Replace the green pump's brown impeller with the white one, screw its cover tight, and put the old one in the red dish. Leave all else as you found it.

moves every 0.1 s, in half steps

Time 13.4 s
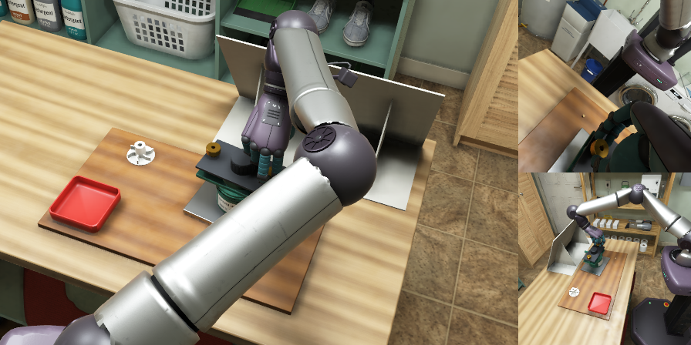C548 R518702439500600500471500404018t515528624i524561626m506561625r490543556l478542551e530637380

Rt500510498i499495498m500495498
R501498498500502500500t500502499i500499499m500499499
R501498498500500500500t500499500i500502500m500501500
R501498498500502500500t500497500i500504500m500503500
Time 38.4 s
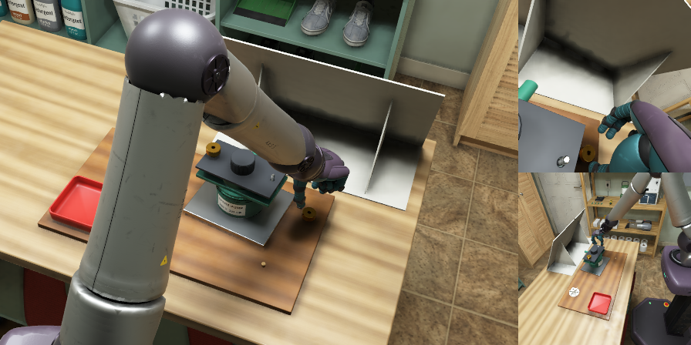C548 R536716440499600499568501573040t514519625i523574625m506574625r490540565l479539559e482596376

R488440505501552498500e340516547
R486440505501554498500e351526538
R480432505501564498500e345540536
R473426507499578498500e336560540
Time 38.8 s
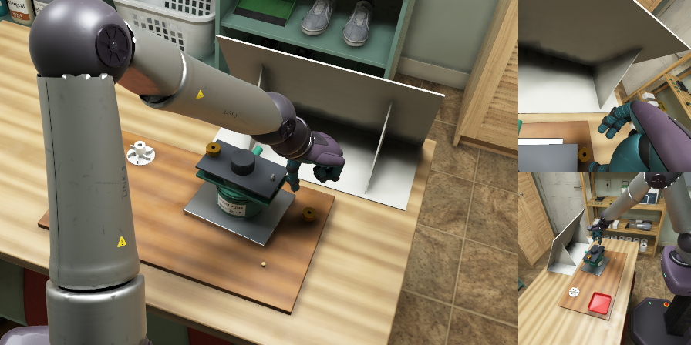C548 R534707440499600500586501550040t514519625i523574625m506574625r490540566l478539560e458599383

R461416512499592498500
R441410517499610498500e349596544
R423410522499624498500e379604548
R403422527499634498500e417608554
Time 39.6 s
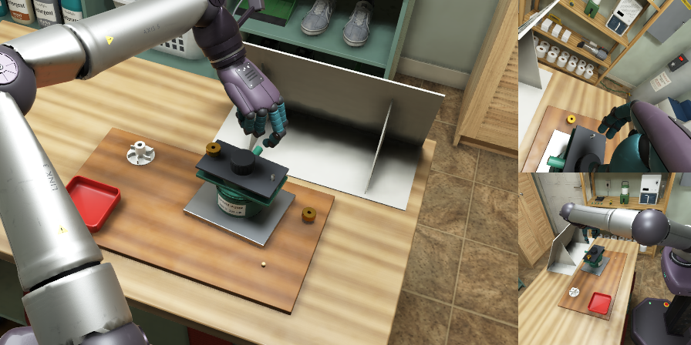C548 R508687449501600501570500429040t514519625i523574625m506574625r490540566l478539560e429627398

R384550530497636503500e564566563
R414560520497624503500e574540549
R447556510497602503500e580510534
R477538502497568503500e565496520
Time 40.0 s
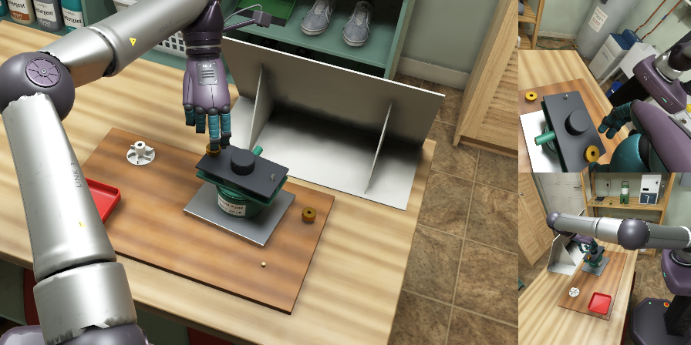C548 R492695453502600500509500400040t514519625i523574625m506574625r490540566l478539560e438635407

R490520497
hold
hold
hold
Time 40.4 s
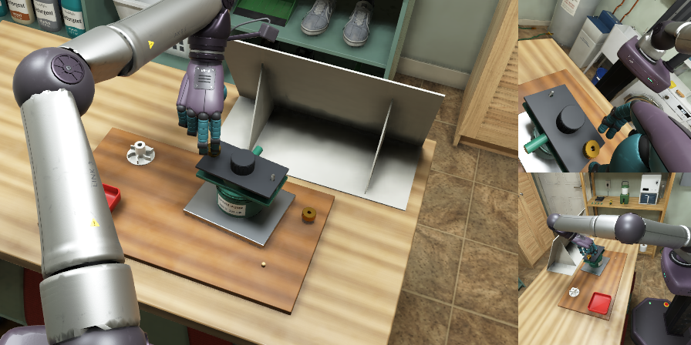C548 R491697453500600499493499400040t514519625i523574625m506574625r490540566l478539560e443634408

R503502497502502501500
R505510497502512501500
R505518495502524501500t501506500i500495500m501495500
R505524495501532502500
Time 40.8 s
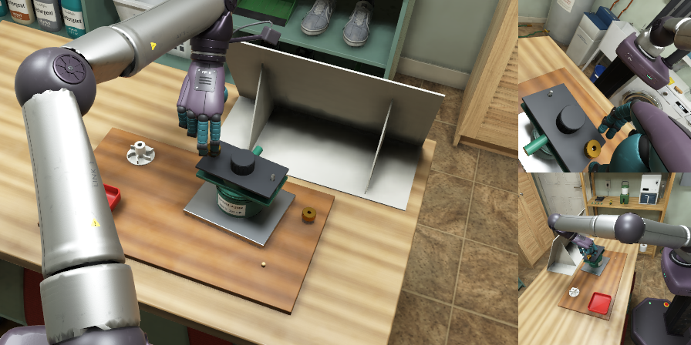C548 R491698453500600500488500401038t515520625i523573625m506573625r490540566l478539560e444634408

R505524495501534502500t500506500i500495500m500495500
R503520497501528502500t500505500i500495500m500495500e523504506
R501516496500522500500t500505500i500495500m500495500e519502505
R501510496500514500500t500505500i500495500m500495500
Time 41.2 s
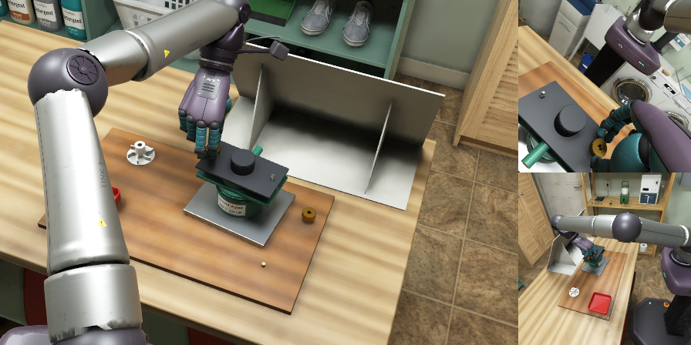C548 R492702453500600500472500404024t515527625i523566625m507566625r490540566l478539560e447635409

Rt500500499i500495500m500495500
Ri500495500m500495500
R501500498500498500500t500506498i500498499m500498499
R502500499500478500500t501517496i499495498m499496498r500500498l501500498
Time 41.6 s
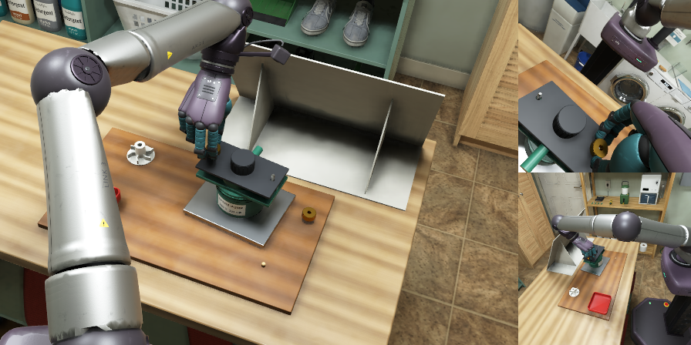C548 R491703452500600500469500405021t515527624i524563626m507562626r490540566l478539560e448635409

R502500499500452500500t502526493i499491497m499492496r500500497
R501500498502416501500t503526491i498488496m499490495r500500497l501500497
R501500496502386499500m500489495r500500497
R501498496501366498500r500500497l501500497e402470450
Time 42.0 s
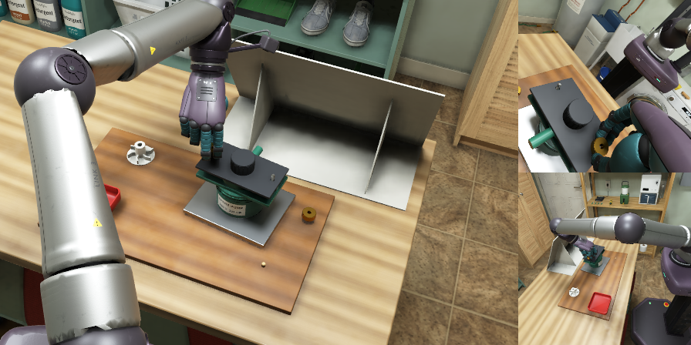C548 R491703453499600501505501400018t516530624i523563625m506562625r490540563l479539557e441633407

R501498496501356498500t502524492m500490496r500500497
R502498499499352498500r500500497l500500498
R502498499499350498500r500501497l500500498
R502498499499350498500
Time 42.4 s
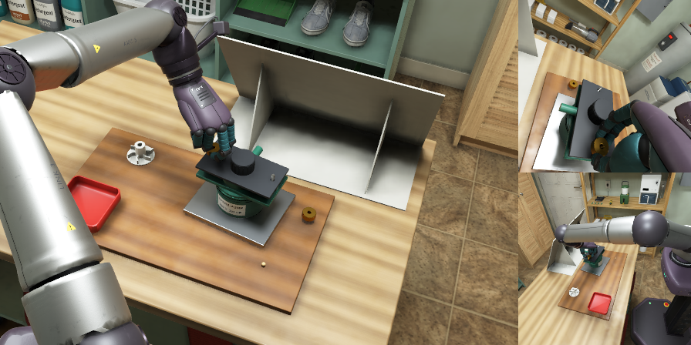C548 R491703453499600501574501433018t515530624i523563625m506562625r490540559l479539554e427625396

R501498498501350498500r500501498l500501498
R501498498501350498500
R501498498502350499500
R501500498502350499500t502524491r499501499l500501499
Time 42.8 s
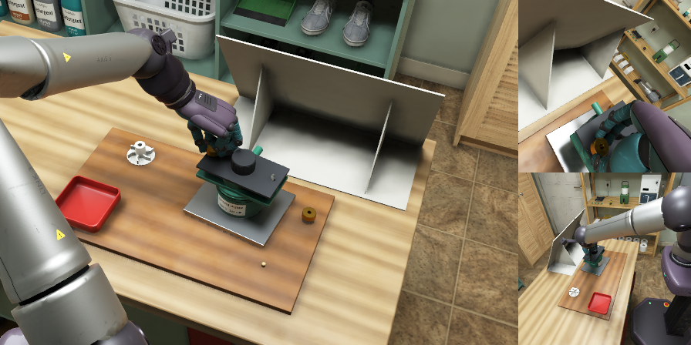C548 R492703453498600499600502509018t515530624i523563625m506562625r490541557l479540552e425610380

R501500498502356499500
R501500498502378499500
R499498498504402499500r500502499l500501499
R499500498504420499500
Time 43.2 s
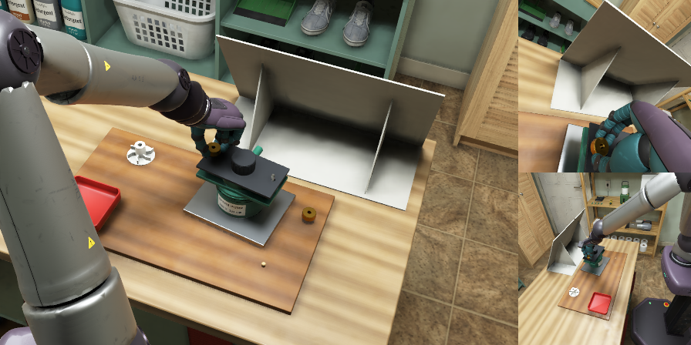C548 R492703452499600499570501572018t515530624i523563625m506562625r490542556l478541551e444594371

R499500498502430499500e621464473
R501500498502436501500
R500500500502440501500e623482476
R501500498502442501500
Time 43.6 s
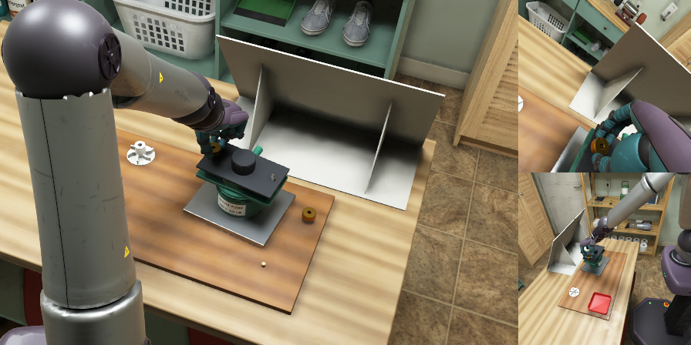C548 R492703452500600500539500592017t515531624i523564625m506562625r490543556l478542550e463589366

R500500500502444501500
R501498498499446502500e623506474
R498500499499444502500
R498500499499434502500e625522476
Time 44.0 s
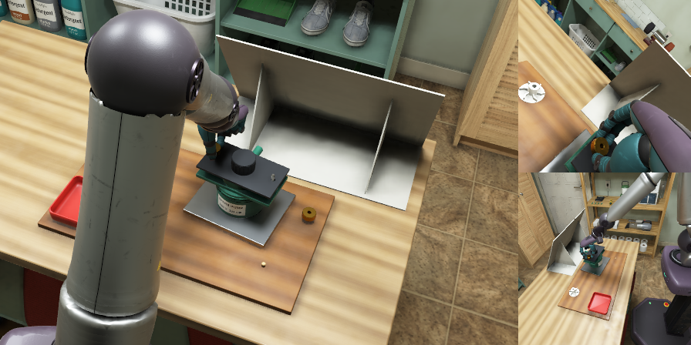C548 R492703452501600500509500600018t515531624i523564625m506562625r490543556l478542550e482589362

R499500498501424502500
R498498499501414504500e633544483
R499498498501398504500e632558495
R498498499501378504500
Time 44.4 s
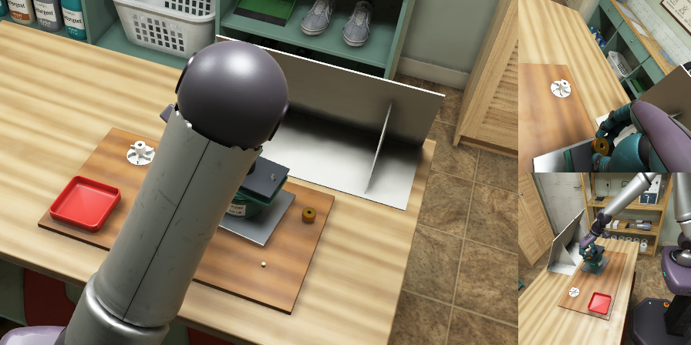C548 R492703453501600500465501594018t515531624i523563625m506563625r490543556l478542550e502595360

R498498499501362504500
R499498498501354504500
R499498498501352502500
R499498498499352502500
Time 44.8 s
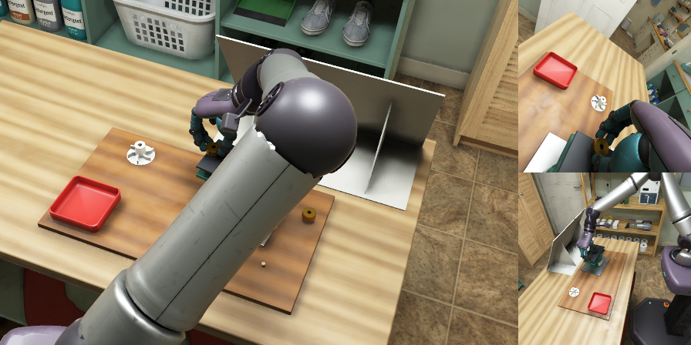C548 R492703453501600501410500543018t515530624i523563625m506562625r490543556l478542550e519609366

R499498498499352502500
R499498498498352501500
R499498496498352499500
R499498496498352499500
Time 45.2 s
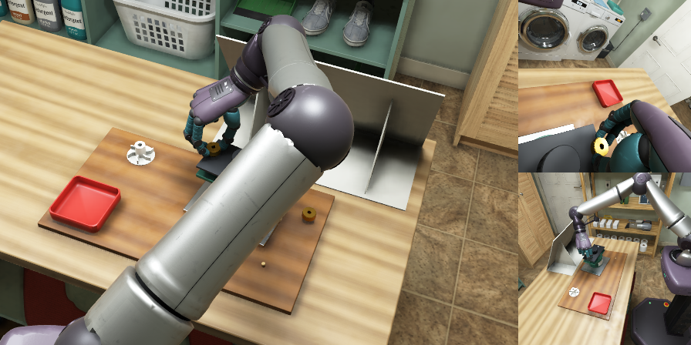C548 R492703453500600502407500464018t515530624i523563625m506562625r490543556l478542550e520623382

R499498496497352497500
R499498496497354497500
R499498496497370497500
R499498496496394499500
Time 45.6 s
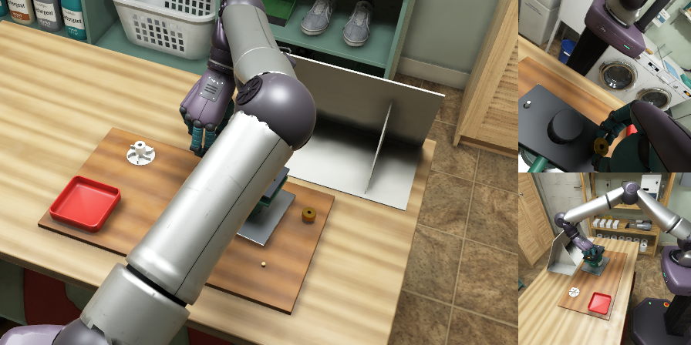C548 R492703453499600502460502408018t515530624i523563625m506562625r490543556l478542550e511629394

R501498496496430499500
hold
hold
R501498496
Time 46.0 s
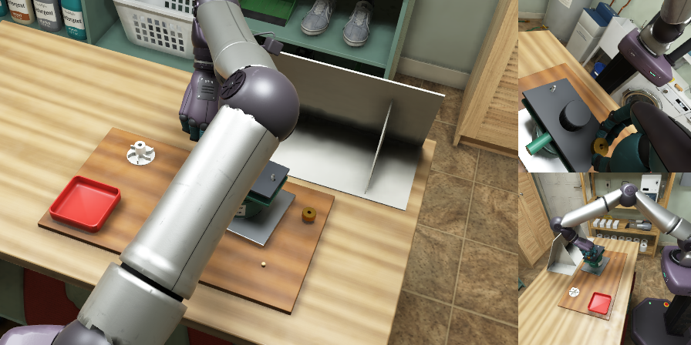C548 R492702453499600501489500401018t515530624i523563625m506562625r490543556l478542550e507630397

hold
Rt501524492i498487496
Rt501515496i499492498m500494498
Rt500503500i500499500m500499500
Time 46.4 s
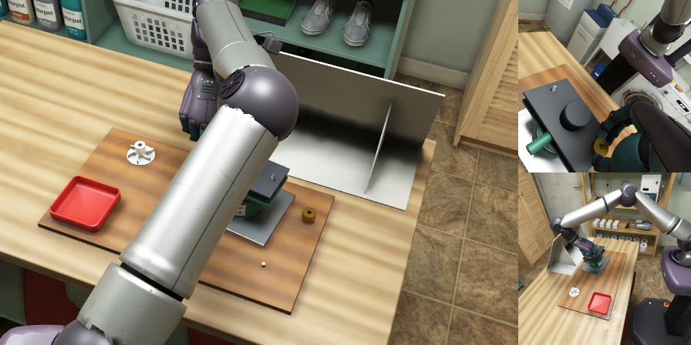C548 R492702453499600500490500401018t514530624i523563625m506562625r490543556l478542550e507630397

Rt500499500i500502500m500502500
Rt500497500i500504500m500504500
R501498498500508500500t501494499i500507499m500507499r500499501l500499501
R501496498500528500500i500505500m500506500r500500503l501497503
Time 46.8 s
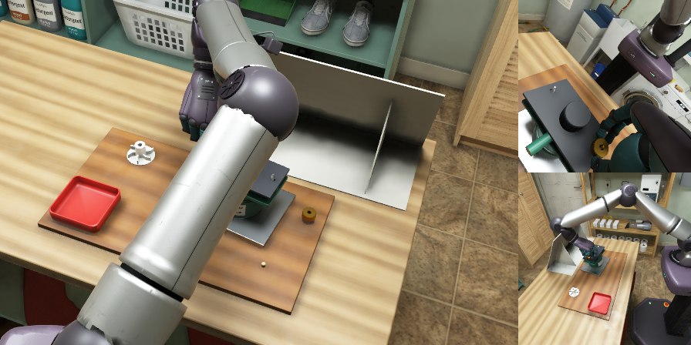C548 R492702453500600500489500401027t515525625i524567625m506567625r490543556l478542551e507630397

R501492498500560500500t501497500r500499505l500499504
R501490498500598500500r500497505l501499503
R503490497500630500500t500501500r500498505l501500505
R501492496499648502500r500499504
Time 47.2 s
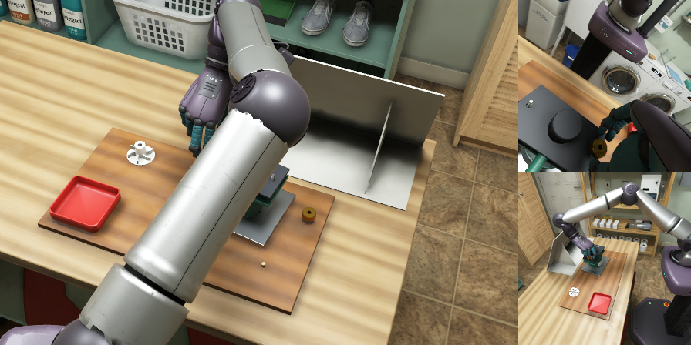C548 R492701453500600500448501415033t515523624i524570625m506570625r490540562l479539556e512629393

R501494496499656502500m501500500r500500502l500500504
R501496498499658502500r500500502
R501496498501660502500
R500498500501660502500
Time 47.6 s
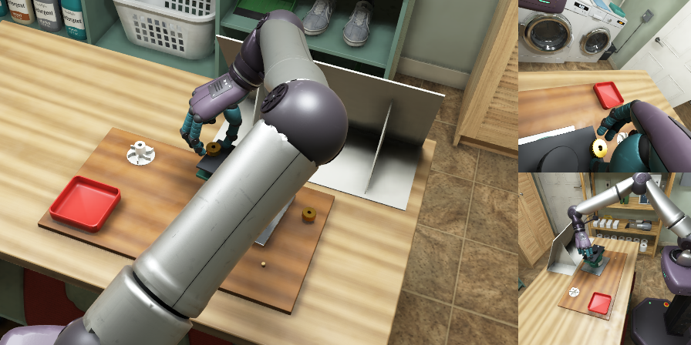C548 R492701453501600500402501483032t515523624i524570625m507570625r490540565l478539559e520619378

R501498498501662502500
R502500499501660502500
R503500497501658502500
R503500497502654501500
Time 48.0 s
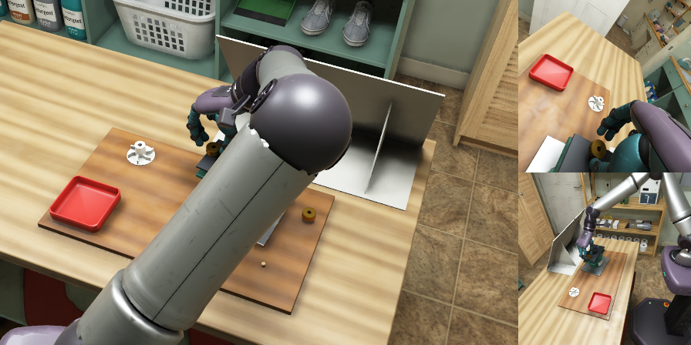C548 R492701453500600499423500564032t515523624i524570625m507570625r490540566l478539559e514604363

R504500495500644500500
R501498496502620499500
R503496497502592499500
R502496499502572499500
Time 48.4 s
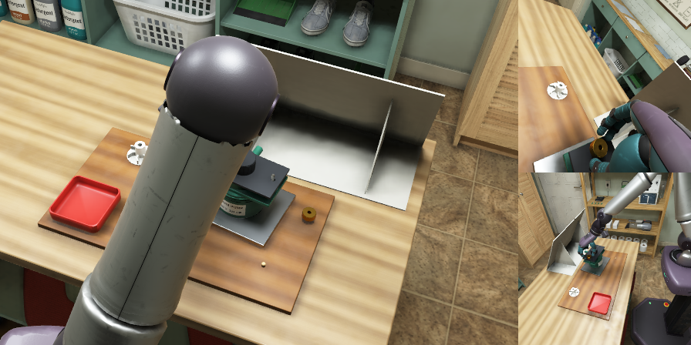C548 R492702453499600499483501599032t515523624i524570625m507570625r490540566l478539559e495592360

R502496499502564499500e392476516
R501498498501560498500
R499496498501558498500e385488520
R499496498501556498500
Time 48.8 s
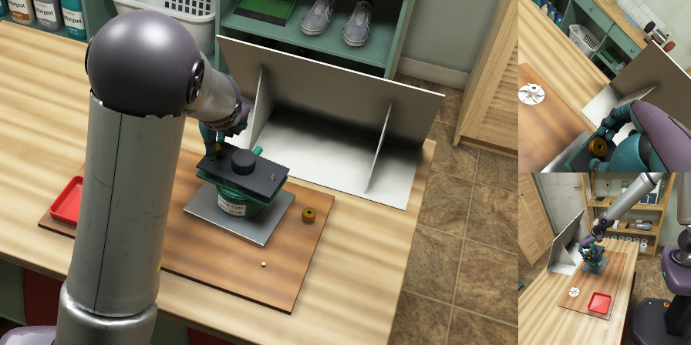C548 R492702453499600499517501599032t515523624i524570625m507570625r490540566l478539559e478589363

R501494498501556498500
R501496498501556498500e380510523
R501496498501556498500
R501496498501558498500e392522522
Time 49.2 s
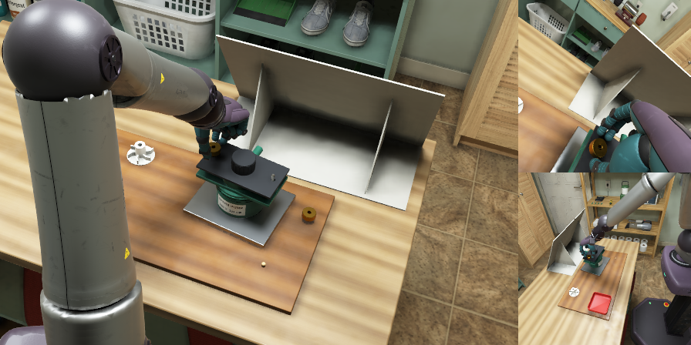C548 R492701453499600500546501589032t515523624i524570625m507570625r490540566l478539559e459589366

R501498498500574500500
R502498499500590500500
R502496501501608498500e361570545
R500496500501628498500
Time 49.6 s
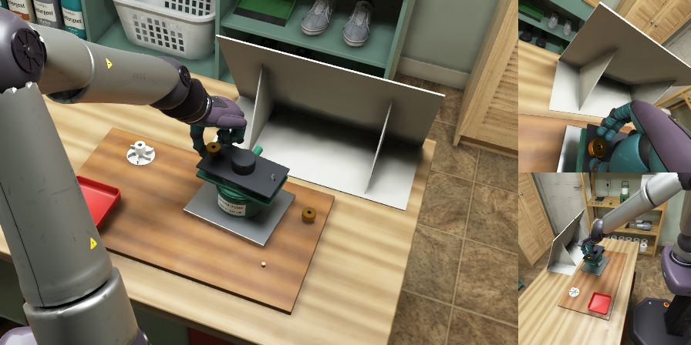C548 R492701452498600500580501560032t515523624i524570625m507570625r490540566l478539559e439596371

R500496500501644498500e399598572
R501498498499654498500
R501500498498658499500
R499502496498658501500
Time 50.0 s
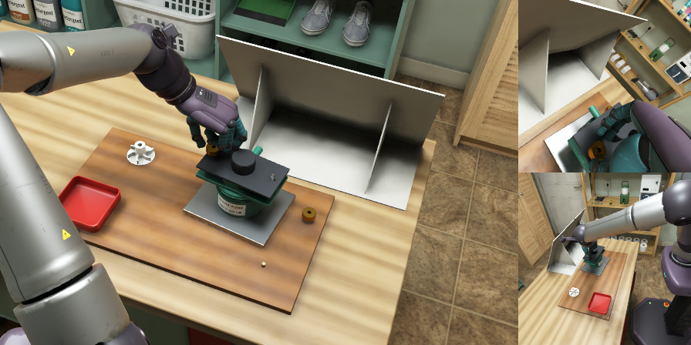C548 R492701453500600501599500485032t515523624i524570625m507570625r490540566l478539559e426612383

R499504496498658501500
R499504496497658503500
R499504496497660503500
R501508496498660506500
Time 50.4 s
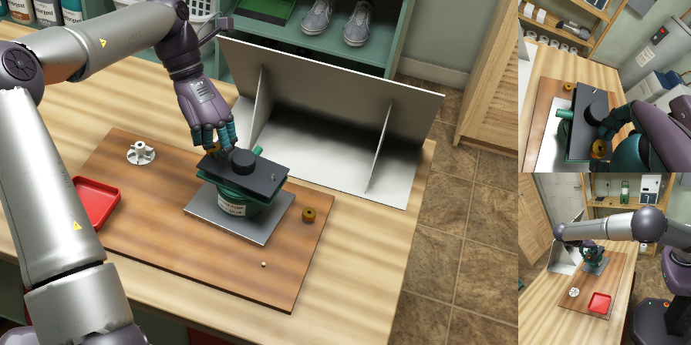C548 R492701453501600502552501415032t515523624i524570625m507570625r490540566l478539559e433626400

R501510496498652506500t500504500i500495500m500495500
R503512497498628506500
R503508497498596506500t500504500i500494500m500495500
R501506496498558506500t500504500i500494500m500495500
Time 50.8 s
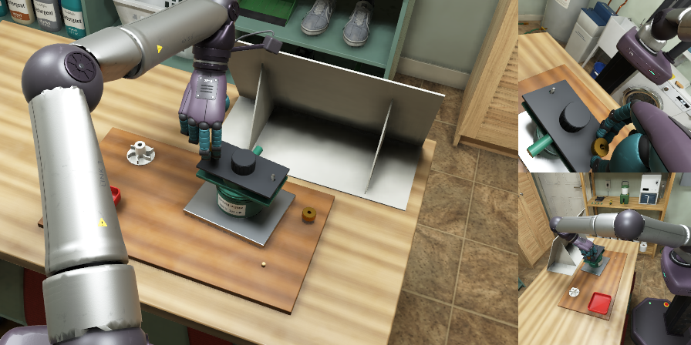C548 R492702453502600500481501402024t515527624i524565626m507566625r490540566l478539559e447633408

Ri500494500m499500500
Rt499500500i500498500m500499500
Rt500506498i499497498m500497498r500500499l501500499
Rt501513496i499494497m500493497r500500497l501500497
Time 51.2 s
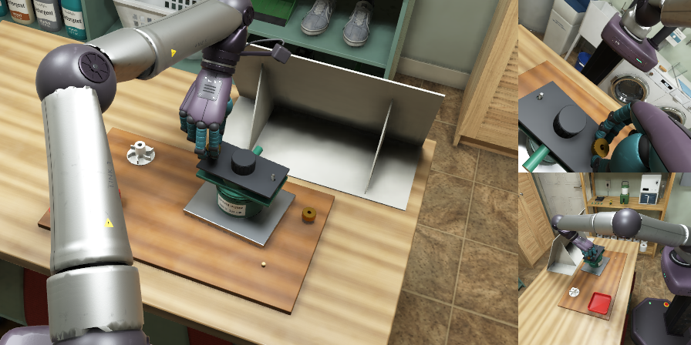C548 R492703453500600500469500405021t515528624i524563626m507565625r490540565l479539559e450633409

Rt502516495i499492497m499493497
R501500498502484501500t501512497i499493498m499494498r500500497l501500497
R501500498502462501500r500500497
R501500498502426501500l500500498
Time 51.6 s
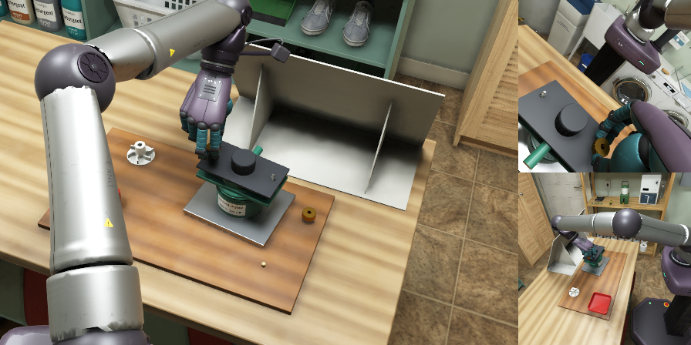C548 R492703453499600500475500403019t516529624i524562625m506563625r490540561l479539556e449633409

R501500498501394498500t501513496r500500497l500500498
R501498498501370498500t501514496i498492498l500500498e408474458
R501498498501356498500r500501497l500501498
R501498496501352498500l500501498
